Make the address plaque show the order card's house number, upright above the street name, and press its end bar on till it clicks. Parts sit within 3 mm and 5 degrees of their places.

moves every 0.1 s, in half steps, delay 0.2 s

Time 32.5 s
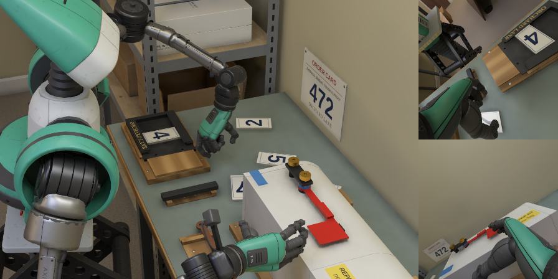C534 R531733512519528594598490483096t515488623i521606624m504606625r487607622l472604602e422760465 L510773639531595509588468534041t515492617i515415618m506457574r490460566l478461559e446697681

L551564458498534535500
L535558471498520521500
L521542480498512510500e536528448
L510520493501506502500e515510477
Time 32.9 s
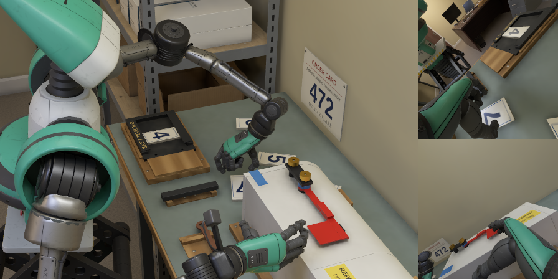C534 R531733512519528594598490483096t515488623i521606624m504606625r487607622l472604602e422760465 L521785628502600500600498506041t515492617i515415618m506457574r490460566l478461559e476706657

Le506498490
hold
hold
L500502500
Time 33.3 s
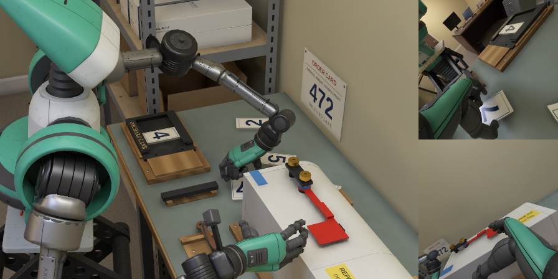C534 R531733512519528594598490484096t515488623i521606624m504606625r487607622l472604602e422760464 L522788627501600500600499503041t515492617i515415618m506457574r490460566l478461559e478707654

L500502504
L502504508
L503504510499500498500
L502506508
